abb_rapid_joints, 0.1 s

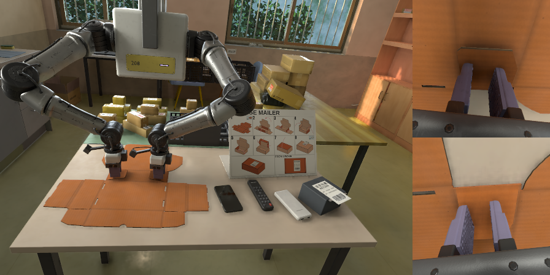R joints 71 29 -120 110 58 -62 -2, 363 -110 825, 0 0 -100, -99 -10 0, 24. L joints 73 21 -121 106 61 -62 0, 366 64 826, 0 1 -100, -99 14 0, 24. Torso joints 434. Base. Camera 1216 137 1436, -88 11 -45, 7 99 9
T_ROB_R: MoveAbsJ [71.2,28.6,-120.0,110.1,57.7,-61.9,-1.6], vmax, fine, tool0;
T_ROB_R: g_MoveTo 23.8;
T_ROB_L: MoveAbsJ [72.7,20.7,-121.1,106.4,60.8,-61.5,-0.2], vmax, fine, tool0;
T_ROB_L: g_MoveTo 23.8;
Set_torso [433.8];
Set_base [0.0,0.0,0.0];

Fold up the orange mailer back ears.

T_ROB_R: MoveAbsJ [71.1,28.4,-120.4,109.7,57.4,-61.4,-1.5], vmax, fine, tool0;
T_ROB_L: MoveAbsJ [72.1,20.8,-121.1,106.1,59.8,-61.2,0.5], vmax, fine, tool0;
Set_base [0.1,-0.1,0.0];
